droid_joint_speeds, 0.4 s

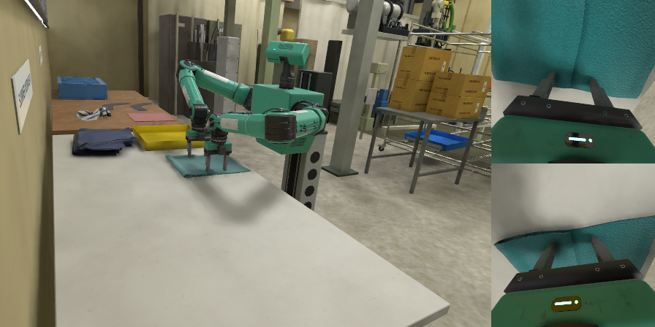R joints 112 32 -120 123 -84 63 -5, 455 -109 21, 1 4 -100, -100 1 -1, 72. L joints 96 36 -102 123 90 -78 -4, 448 96 22, 0 -4 -100, -100 1 0, 71. Torso joints 522. Base. Camera 1039 1312 513, -49 -81 -32, -87 49 9

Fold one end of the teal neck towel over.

[0.12, 0.02, 0.00, 0.14, 0.06, 0.00, 0.09, 0.44, 0.07, 0.02, 0.05, 0.14, 0.08, -0.04, 0.11, 0.45, -0.004, 0.000, 0.000, 0.000]
